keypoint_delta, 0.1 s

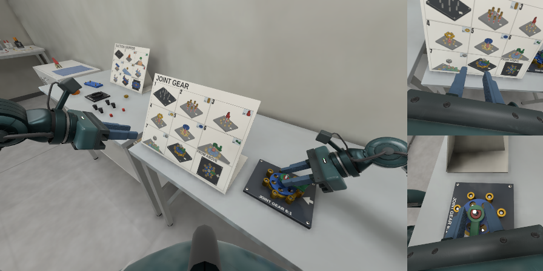R 250 377 261, -66 72 22, 31 0 95, 34. L -206 250 317, 55 57 61, 74 0 -67, 32. Base. Camera 1294, 0 64 77, 100 0 0

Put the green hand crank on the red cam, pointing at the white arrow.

R500501500496500488504500514 L500500500 B500500500
